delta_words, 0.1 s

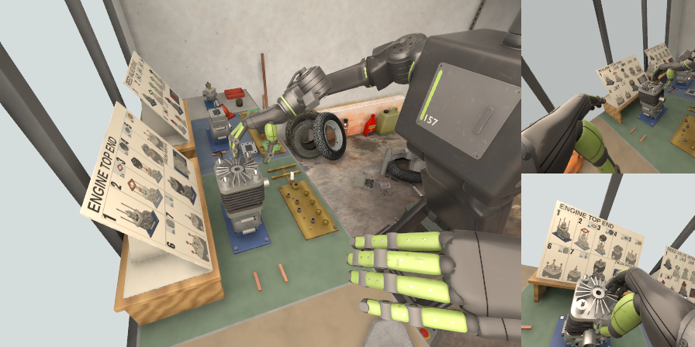R -40 362 493, -27 92 -28, -96 -26 6, 60, tips 15 9 124, 21 84 125, 4 84 125, -12 85 121, -28 102 104. L 163 265 145, -19 86 47, 96 27 -10, 96, tips 8 29 114, 22 -117 119, 4 -118 124, -14 -119 117, -38 -123 85. Base. Camera 623, -3 65 76, 100 4 0

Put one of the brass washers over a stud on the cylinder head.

R left 5 up 12 near 1 tipaway 5 ccw 6 tipright 3 open 1t500500500i500500500m500500500r499500500l500494503 L right 0t500500500i500500500r500500500l500499500
